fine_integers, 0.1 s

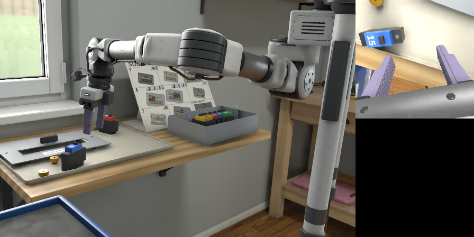R 741 227 113, 14 3 -99, 18 -98 -1, 62. Base. Camera 58 1036 407, 44 -87 -24, -89 -46 4
74096,22679,11339,-31019,-2827,-2200,6235,0,0,0

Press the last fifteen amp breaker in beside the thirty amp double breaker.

75540,26938,10976,-31274,-1485,-549,6235,13,-7,-2
